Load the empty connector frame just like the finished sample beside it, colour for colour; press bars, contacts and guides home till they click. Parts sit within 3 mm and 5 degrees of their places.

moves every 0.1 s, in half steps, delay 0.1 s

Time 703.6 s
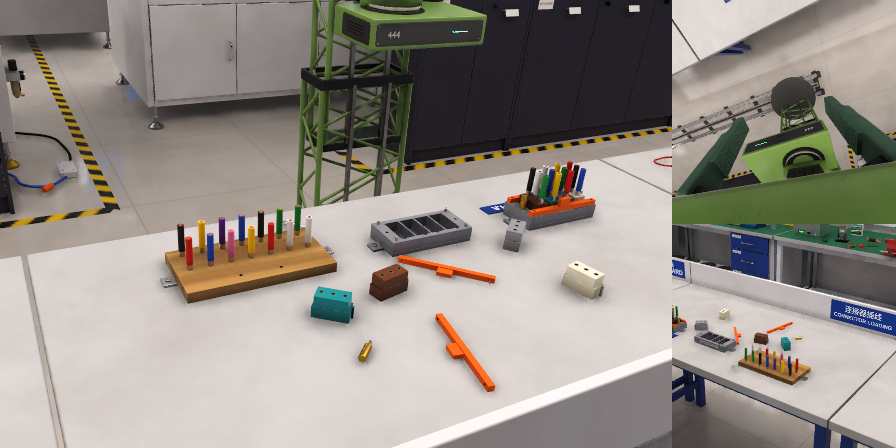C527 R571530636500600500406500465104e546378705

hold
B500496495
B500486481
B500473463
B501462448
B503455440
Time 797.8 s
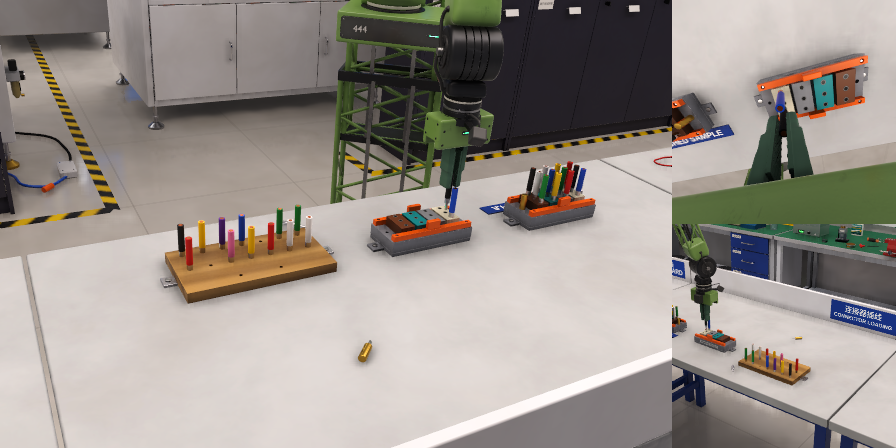C527 R559623524500600500411500454009e555456575

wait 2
R500502498
R498504498
R498508500
R500510500
R500512500
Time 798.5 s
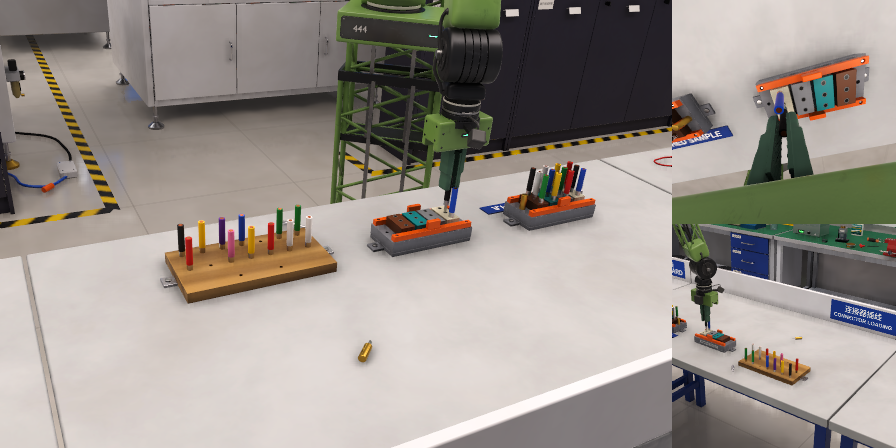C527 R559625524500600500411500454009e555457574

R500512500
R500510500
R500514500
R500516500
R500514500
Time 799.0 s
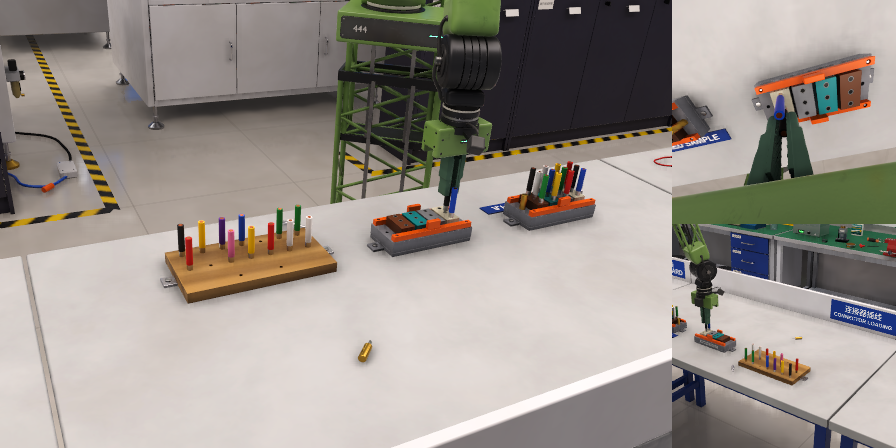C527 R559627524500600500411500454009e555459573

R500518500
R500522500
hold
hold
R500508500
R500502500500500500510
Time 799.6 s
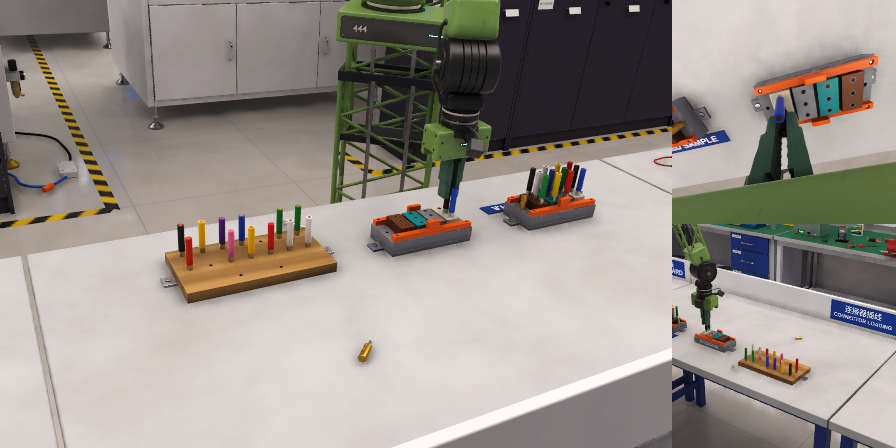C527 R559628524500600500411500454009e555460572

R500500500
hold
hold
hold
hold
hold
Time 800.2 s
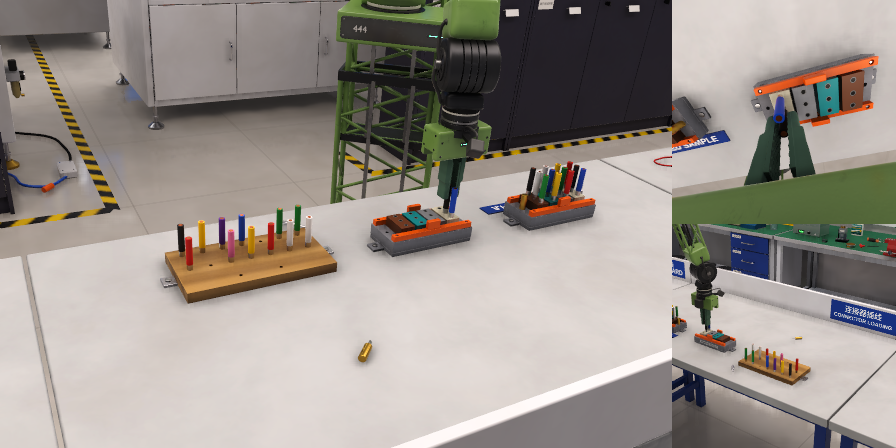C527 R559628524500600500411500454019e555460572

hold
R500498500
R500486500
R498470500
R488458495
R469458488500500500503
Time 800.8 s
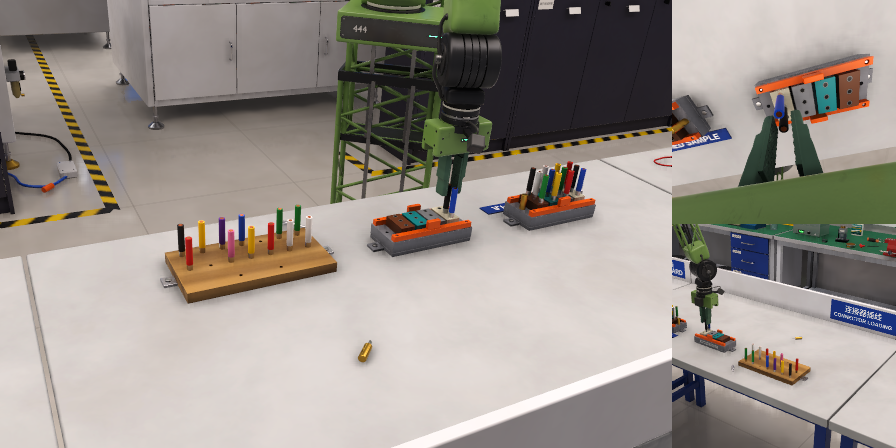C527 R558624524500600500411500454019e554456575

R438476473
R411492461
R390500451
R379500448
R375500446
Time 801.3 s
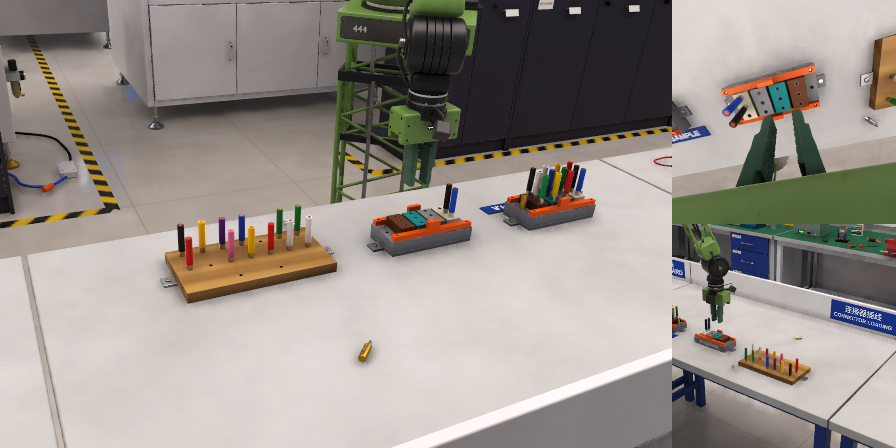C527 R540619515500600500411500454022e541456574

R375500446
R375500446
R375502446
R377502446
R384506449
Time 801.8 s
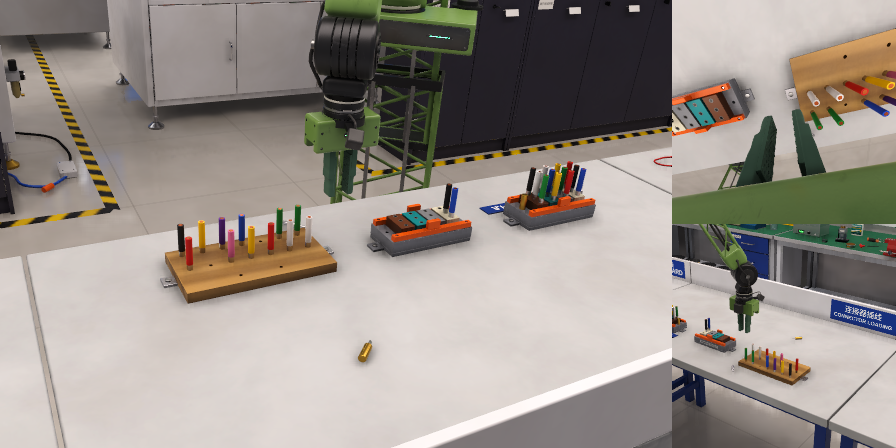C527 R506619500500600500411500454022e518465571

R404522460
R431542471
R462560483
R483568493
R496550498
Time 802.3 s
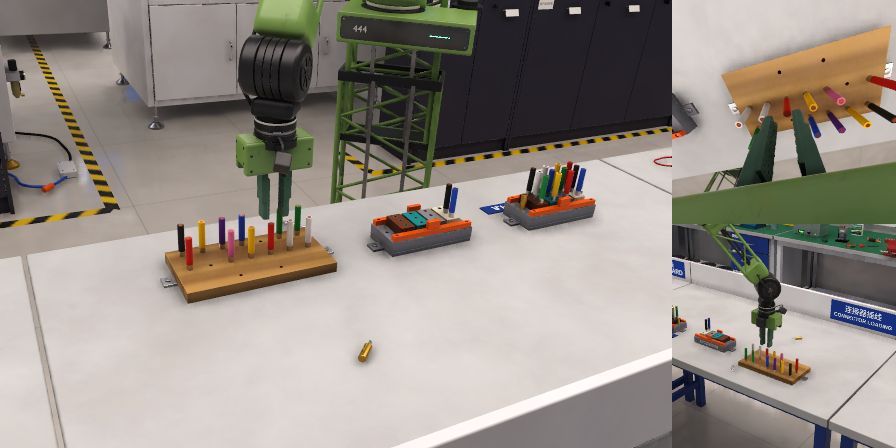C527 R483630490500600500411500454022e502483565

R500526498498500500478
R502510500
R502506500
hold
hold
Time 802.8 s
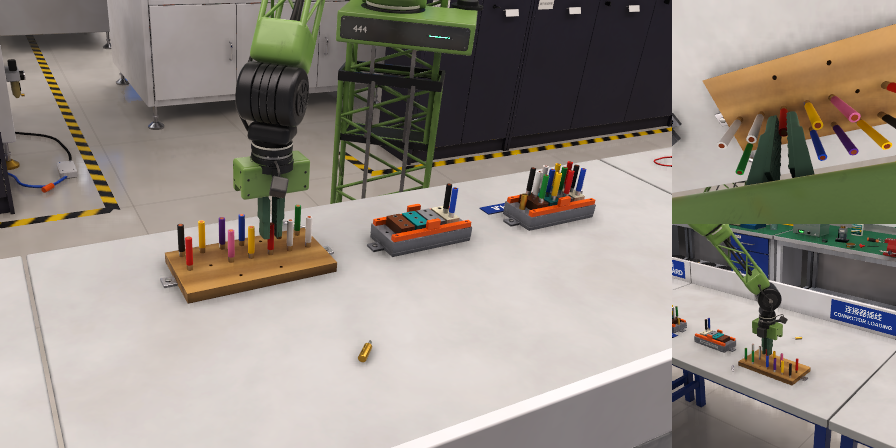C527 R482635490500600500411500454009e502485564

hold
hold
R500486500
R500464500
R500428502
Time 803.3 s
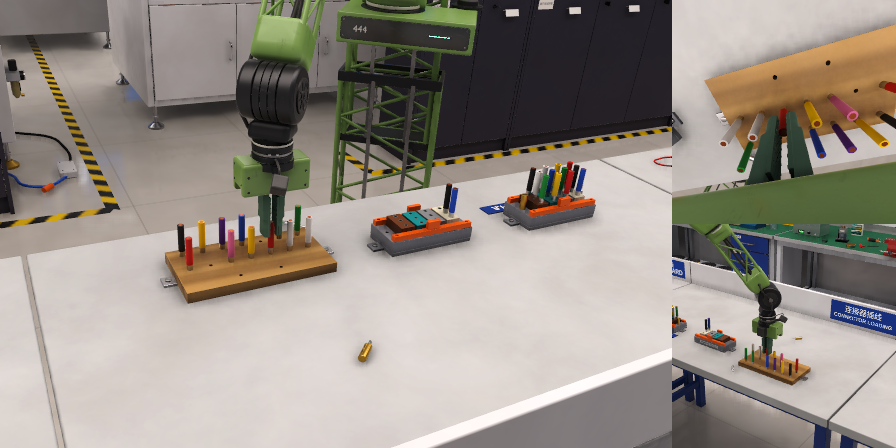C527 R482633490500600500411500454009e502485565

R504404504
R521412510
R542442521
R571472534
R596490548
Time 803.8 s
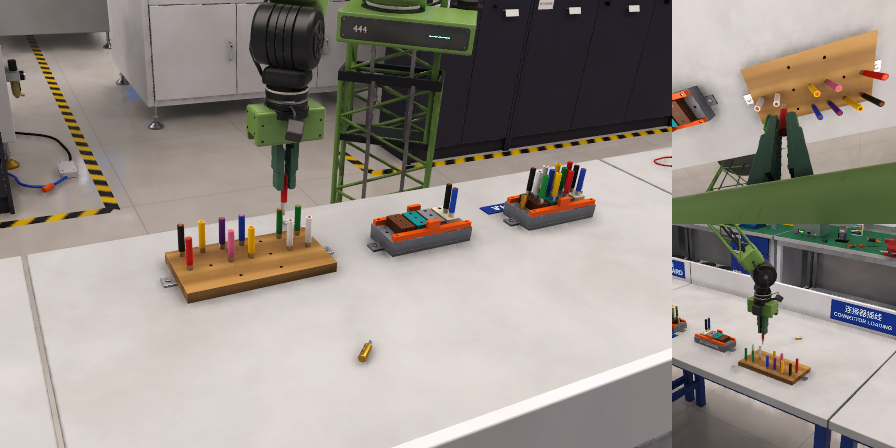C527 R491614495500600499411500454009e509466572

R615498555
R619502559502500500500
R619500561
R619500561
R621500560
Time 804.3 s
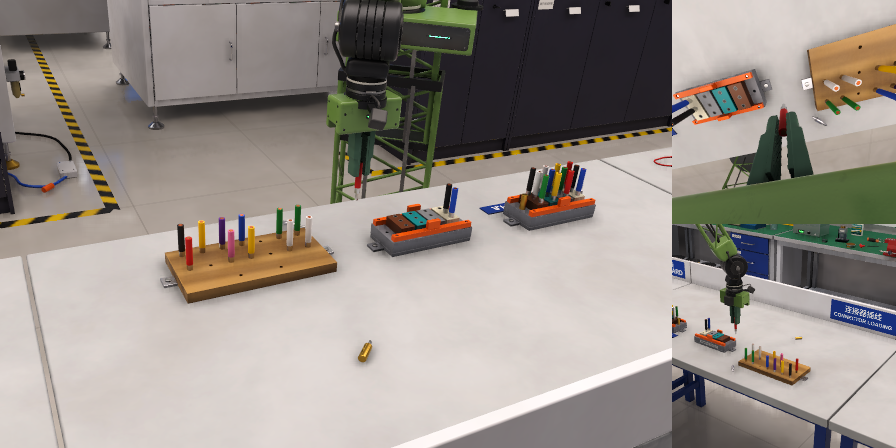C527 R524613511500600499411499454009e530454576

R619502559
R615506557
R607516554
R586532541
R558546527
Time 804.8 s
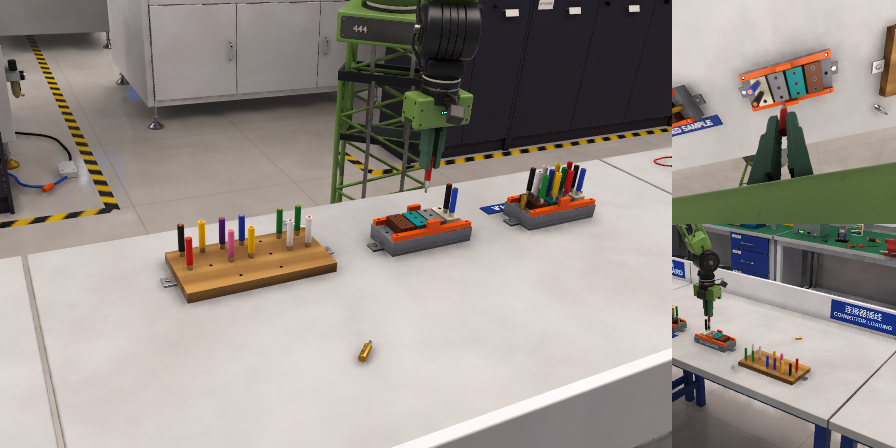C527 R551616525500600500411499454009e547450579

R529540514
R508526505
R500510502
hold
hold
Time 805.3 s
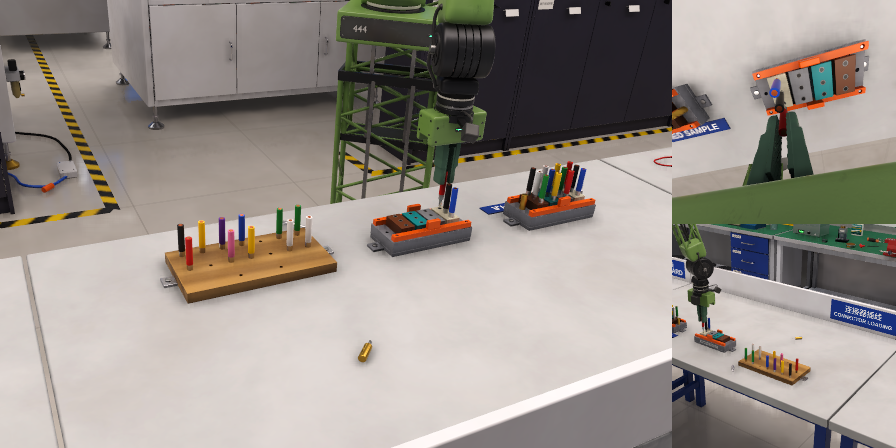C527 R557624528500600500411500454009e554455575

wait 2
R500502500
R500504500
R500508500
R500510500
R500510500
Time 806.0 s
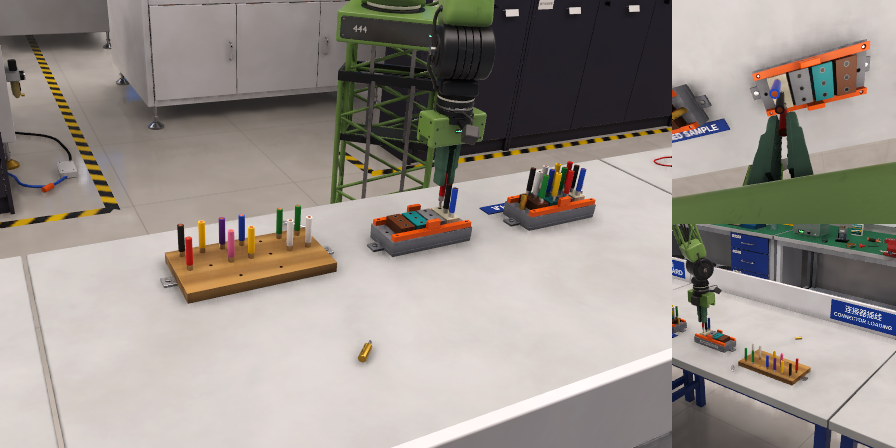C527 R557625528500600500411500454009e554456575

R500512500
R500512500
R500514500
R500516500
R500516500
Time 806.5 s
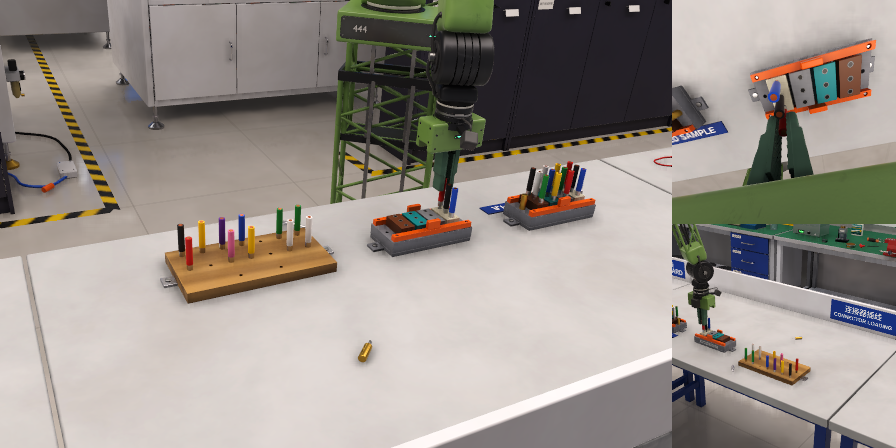C527 R557627528500600500411500454009e554457574

R500520500
R500522500
hold
hold
R500506500
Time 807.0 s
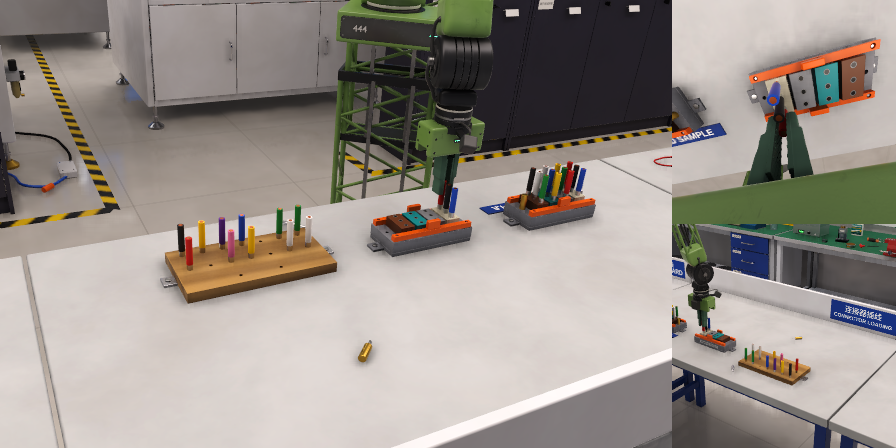C527 R557628528500600500411500454009e554459573

R500502500500500500510
R500500500
hold
hold
R500498500
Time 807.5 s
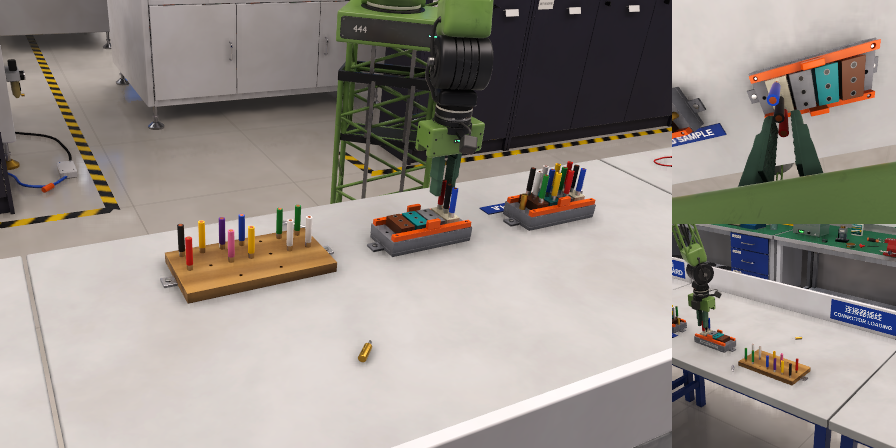C527 R557629528500600500411500454019e554459573

R500486500
R498472500
R490460497
R477458490500500500503
R450472474
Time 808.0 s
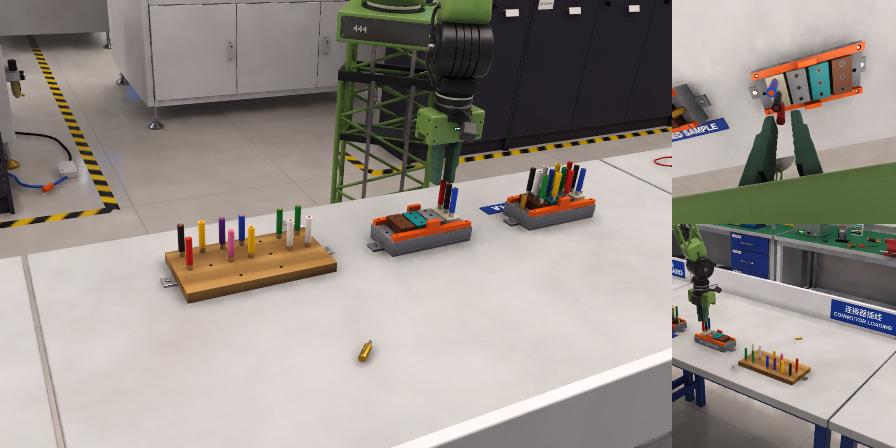C527 R555622527500600500411500454019e553454576

R425490462
R404502452
R391500445
R385498443
R385502443
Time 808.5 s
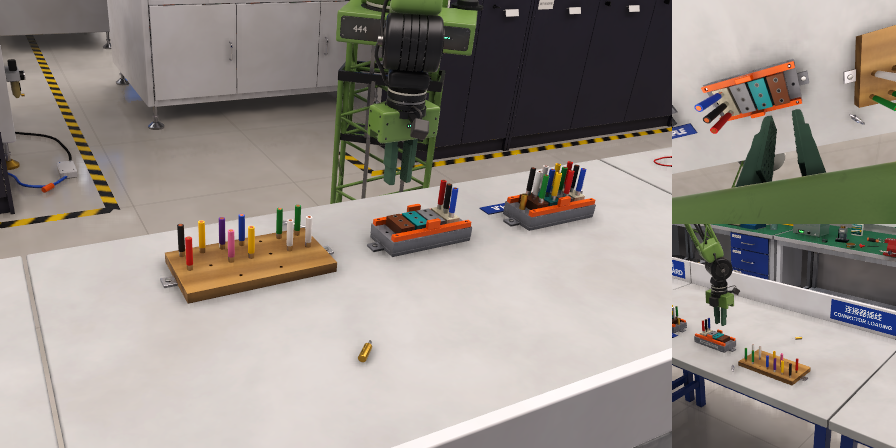C527 R528619513500600500411500454022e533457574

R385502443
R385500443
R385500443
R385500441
R385500443
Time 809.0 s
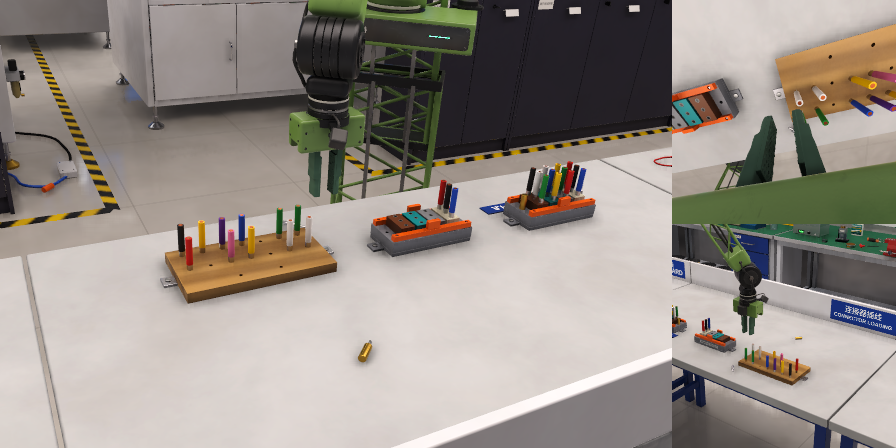C527 R497619497500600500411500454022e512468570

R387502443
R387502443
R387500441
R389502445
R397510448
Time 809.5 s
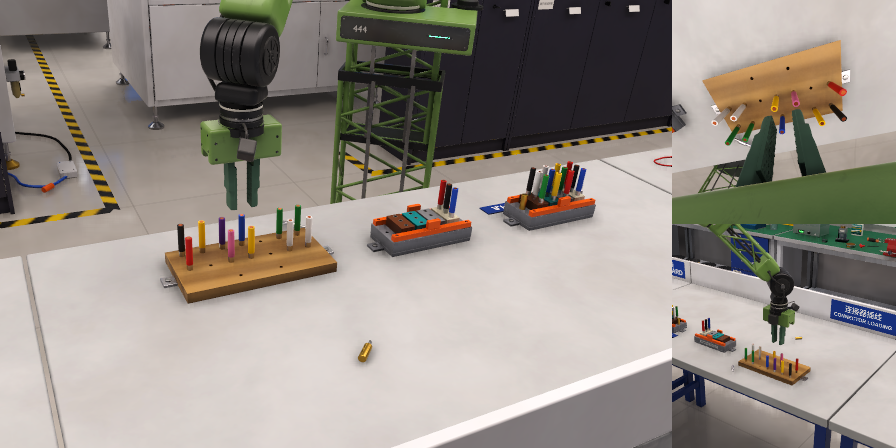C527 R468619483500600500411500454022e497480568

R420528458
R446548472
R473562484
R490564495
R500546498
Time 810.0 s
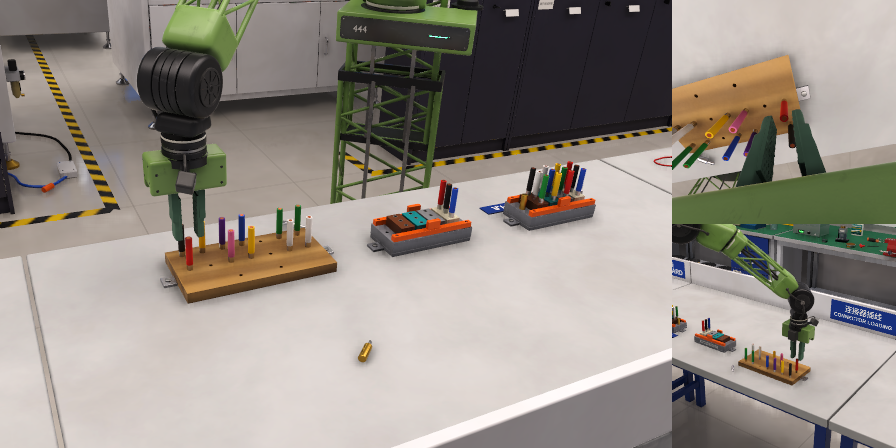C527 R452630475500600500411500454022e486500564

R500522500500500500478
R502508500
R502506500
hold
hold
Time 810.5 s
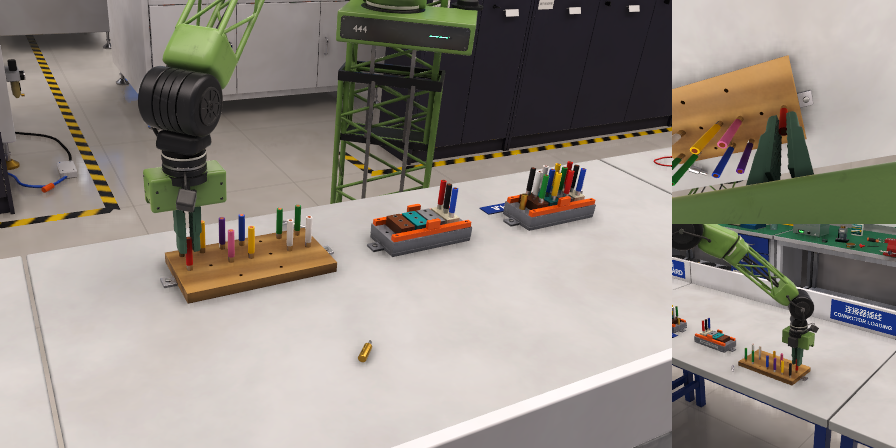C527 R452635474500600500411500454009e485505563

R500488500
R504466502
R517428507
R535402513
R564410527
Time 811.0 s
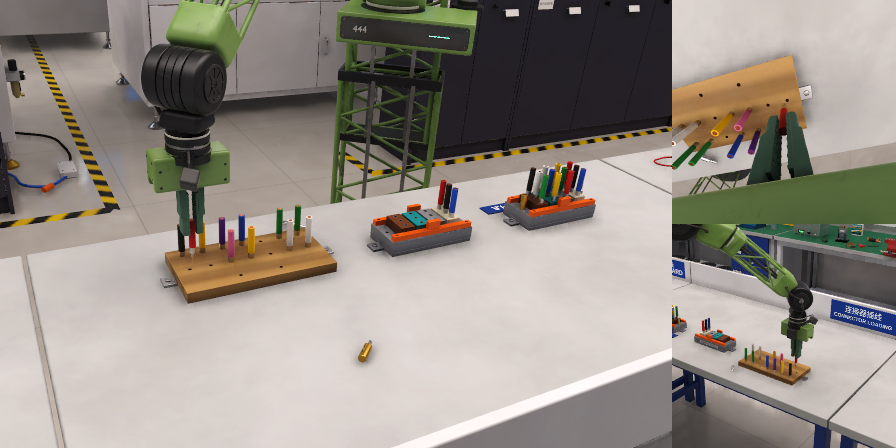C527 R456621476500600500411500454009e488492566

R591438539
R612470545
R622490548
R624500548
R624500550
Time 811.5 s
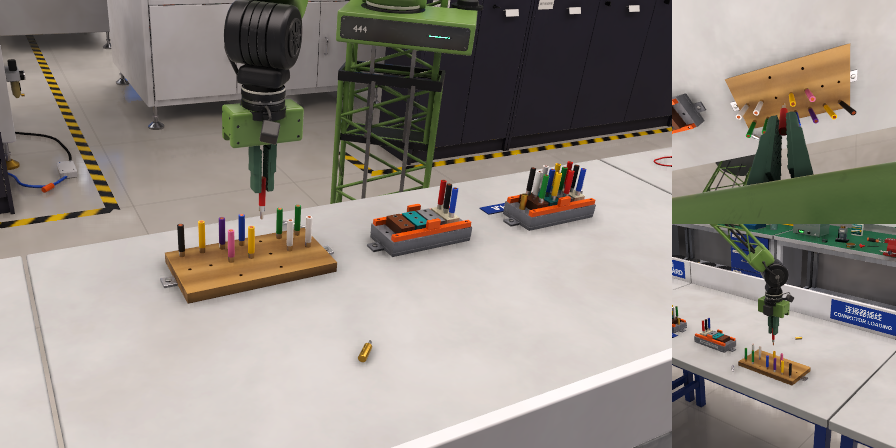C527 R482613487500600500411500454009e502474570

R622500550
R624500550
R624500550
R624500550
R622500550
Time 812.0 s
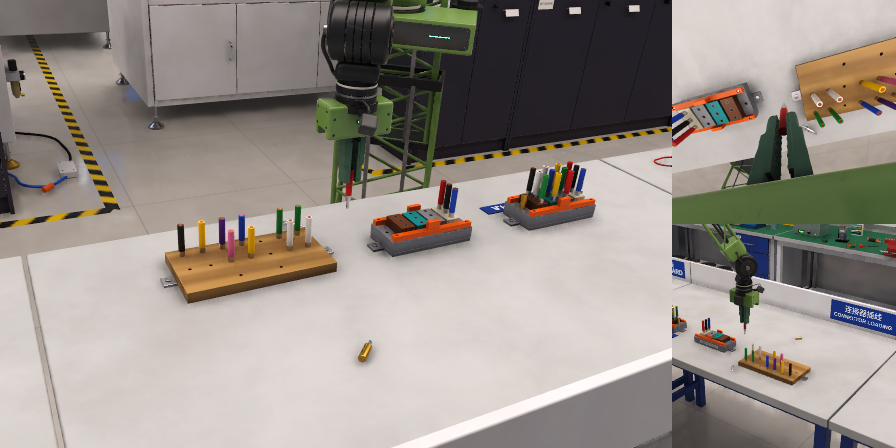C527 R517613501500600500411500454009e523460573

R622502548
R618506547
R610516543
R585532535
R558544523500500500500
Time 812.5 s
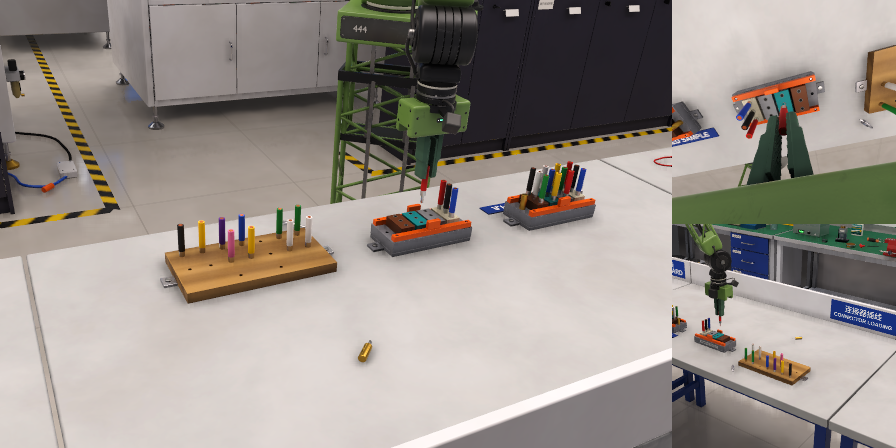C527 R550617515500600500411500454009e548455575

R529540512
R510526503
R502510500
hold
hold
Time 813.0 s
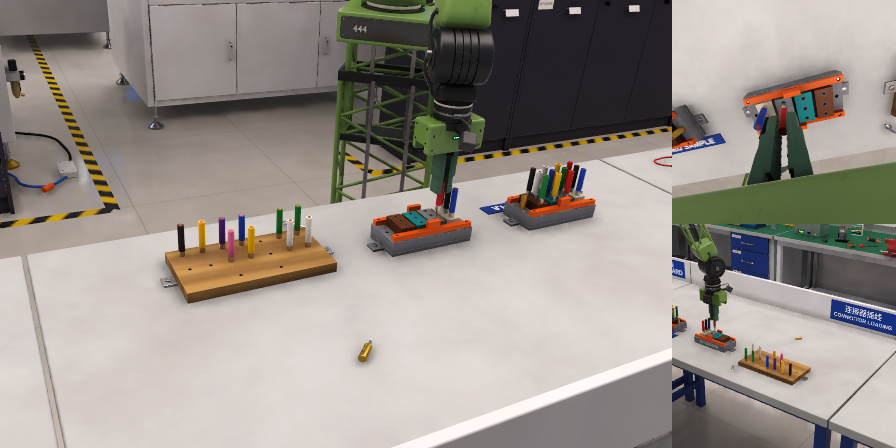C527 R554623516500600500411500454009e551459573

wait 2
R500502500
R498504500
R498508500
R500508500
R500510500
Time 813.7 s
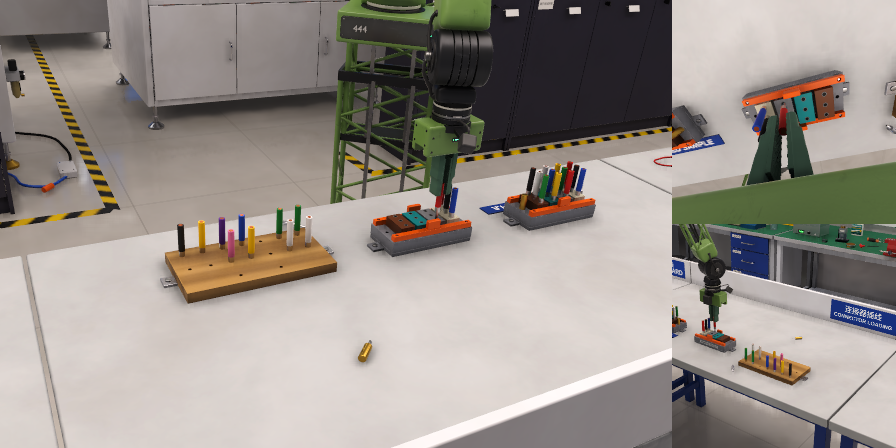C527 R554624516500600500411500454009e551459572

R500510500
R500510500
R500510500
R500514500
R500516500
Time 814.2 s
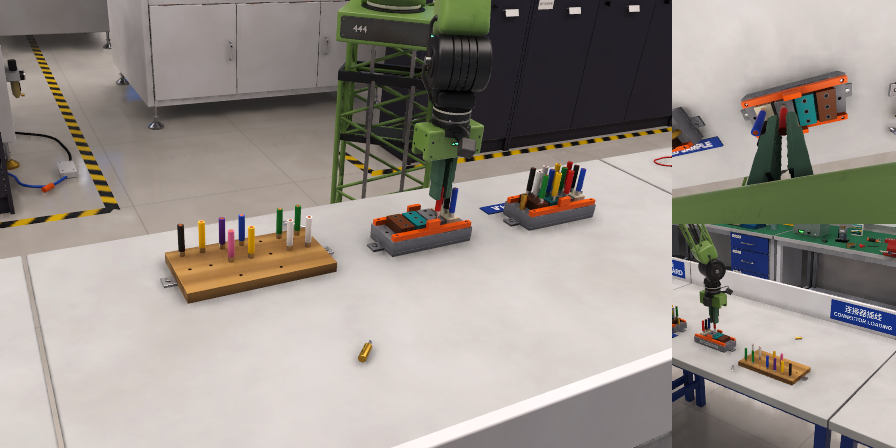C527 R554627516500600500411500454009e551461571

R500512500
R500516500
R500520500
R500520500
R500514500
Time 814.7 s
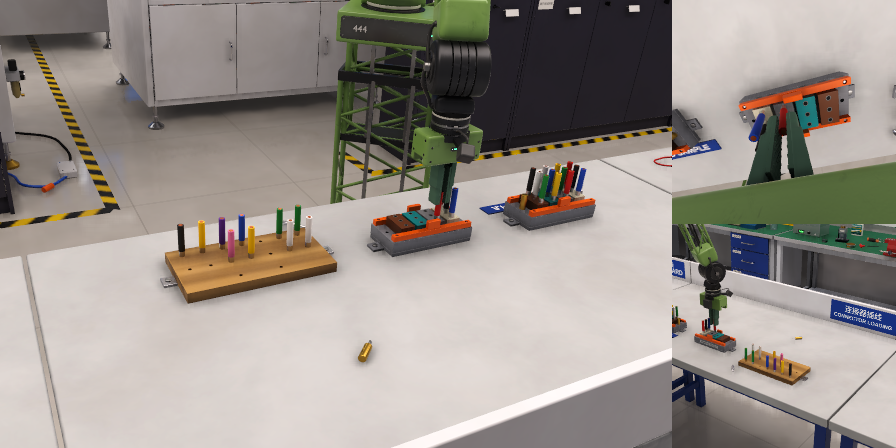C527 R554628516500600500411500454009e551463570

hold
hold
R500506500
R500502500500500500510
R500500500
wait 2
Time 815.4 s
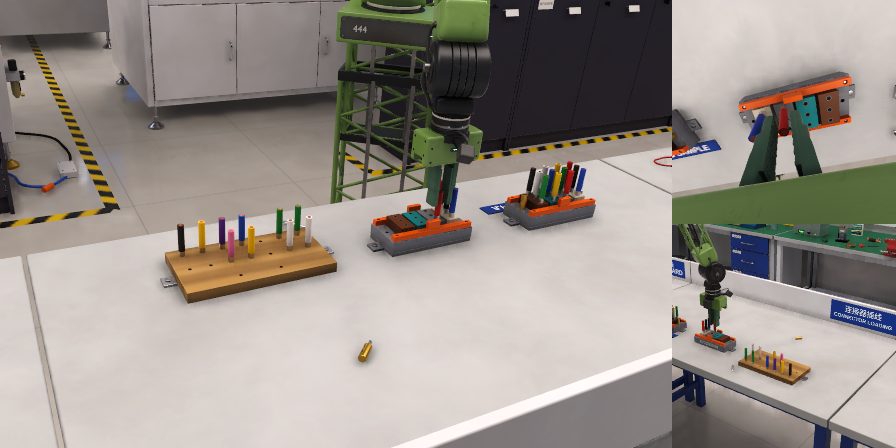C527 R554628516500600500411500454019e551463570

R500496500
R500486500
R498472500
R488460499
R474458498500500500503
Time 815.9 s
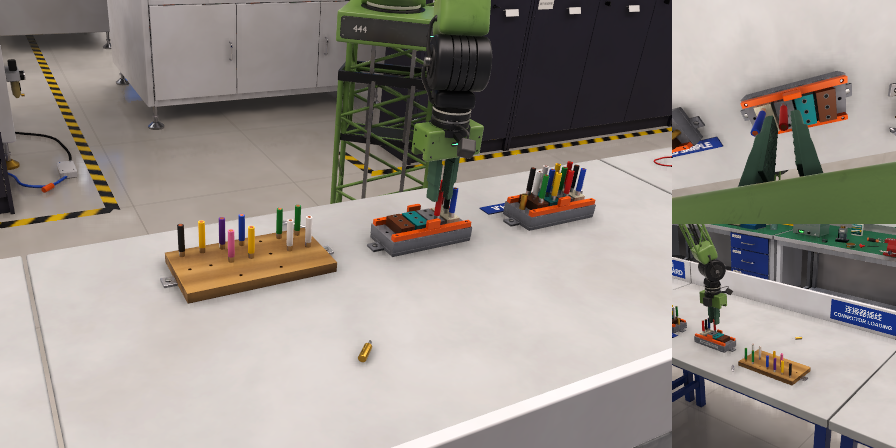C527 R553624516500600499411500454019e550458573

R443472493
R415490489
R390502485
R376502484
R370500484
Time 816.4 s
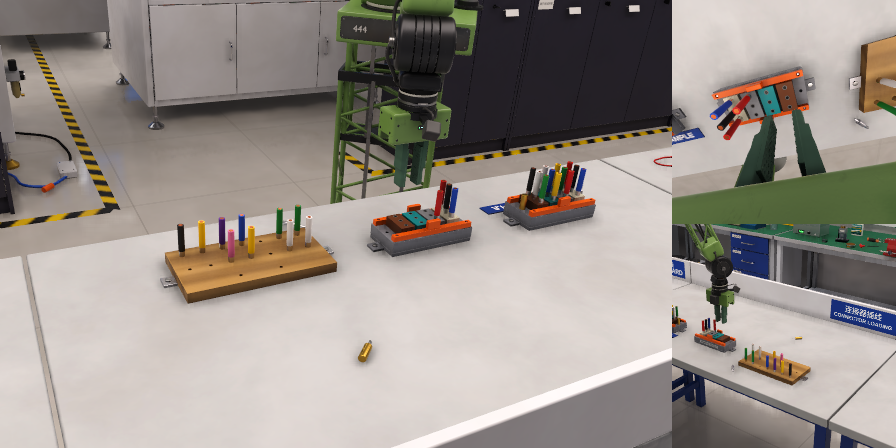C527 R536619514500600499411500454022e538457574

R372500484
R376502484
R384510485
R409530487
R437548491
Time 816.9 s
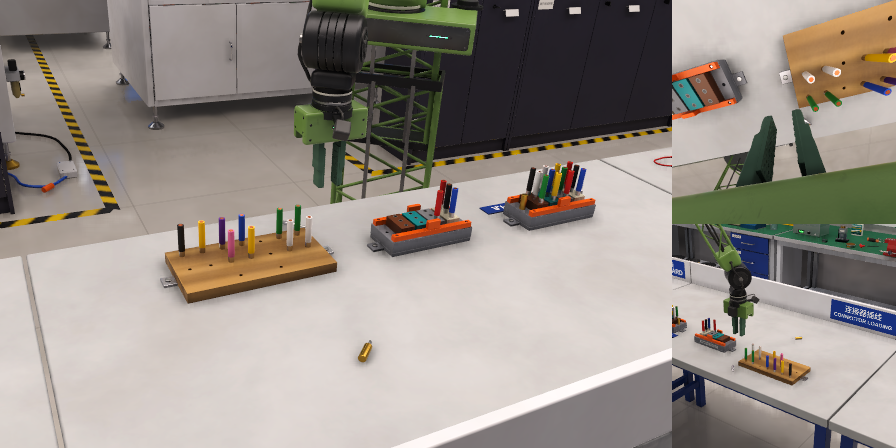C527 R499621509500600500411500454022e511464573

R467560495
R488564499
R498548500
R500526500500500500478
R500508500
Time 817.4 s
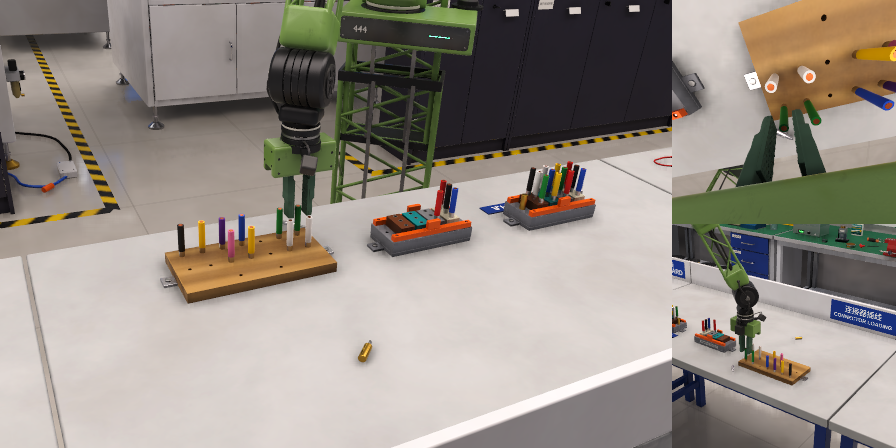C527 R492634508500600500411500454022e507473569

hold
hold
hold
hold
hold
